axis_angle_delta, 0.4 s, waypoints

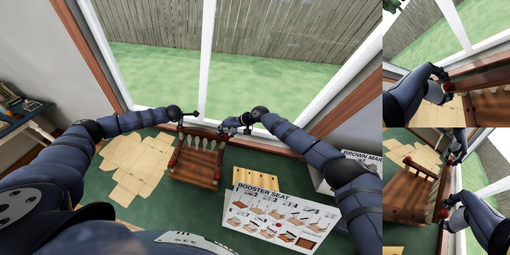R 608 -62 296, 0 -1 -100, 28 96 -1, 31, tips 15 24 124, 24 70 125, 6 70 125, -10 40 65, -22 40 58. L 612 211 296, 0 0 -100, -96 -28 0, 31, tips 15 -24 125, 24 -69 125, 6 -70 125, -10 -41 65, -22 -40 58. Base. Head 14 49. Camera 125 19 877, 63 16 -76, 25 -97 0

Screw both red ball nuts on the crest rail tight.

right position: 0.0 0.1 0.0; rotation: 0.01 0.00 1.00 34.4; gripper: 3.0; thumb: 0.0 0.2 0.0; index: 0.0 -0.2 0.0; middle: 0.0 -0.2 0.0; ring: 0.0 0.0 0.0; little: 0.1 -0.1 0.2
left position: 0.1 0.1 -0.1; rotation: 0.00 0.01 1.00 40.3; gripper: 2.9; thumb: 0.0 -0.2 0.0; index: 0.0 0.1 0.0; middle: 0.0 0.2 0.0; ring: 0.0 0.0 0.0; little: 0.1 0.0 0.1
base: 0.0 0.0 0.0
head: 0.1 0.0
